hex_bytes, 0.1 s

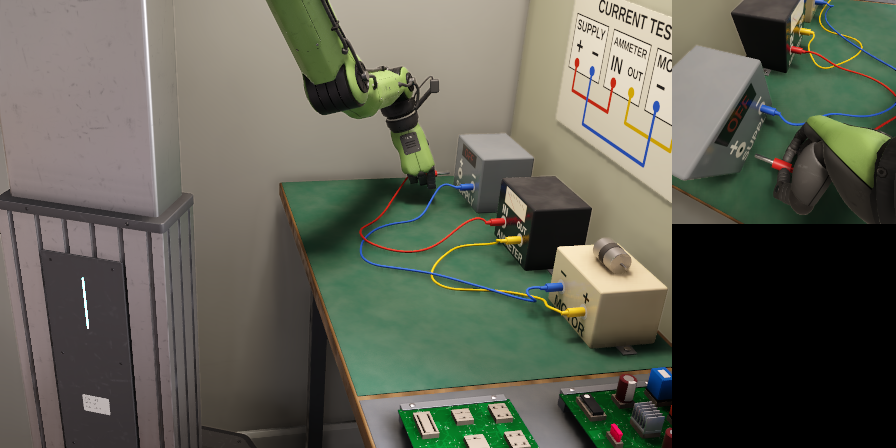R 220 634 1568, 29 77 57, 20 54 -82, 2, tips 17 34 106, 18 57 107, 6 45 62, -10 43 55. Base. Camera 670, 2 43 90, 100 -4 0

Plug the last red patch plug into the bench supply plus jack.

82A80481D7CC7FF811FEC800800800800800800800800800800800800800800800
